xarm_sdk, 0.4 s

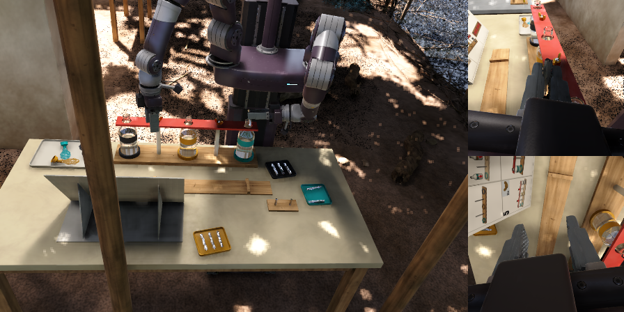R 324 -434 336, 0 0 -100, -94 -33 0, 50. L 135 -66 269, -17 -97 -20, -97 20 -15, 10. Base. Camera 1399 -313 1071, -77 12 -62, 8 99 10
right.set_servo_cartesian([324.1, -433.7, 335.5, -179.8, 0.2, -70.7])
right.set_gripper_position(451)
left.set_servo_cartesian([134.6, -65.6, 269.3, -143.1, -75.7, -137.7])
left.set_gripper_position(93)
base.move(0.0, 0.0, 0.0)

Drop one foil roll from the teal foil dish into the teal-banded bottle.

right.set_servo_cartesian([323.9, -433.3, 335.7, -179.8, 0.1, -70.7])
left.set_servo_cartesian([89.8, -54.4, 269.4, -116.3, -89.6, -163.9])
left.set_gripper_position(71)
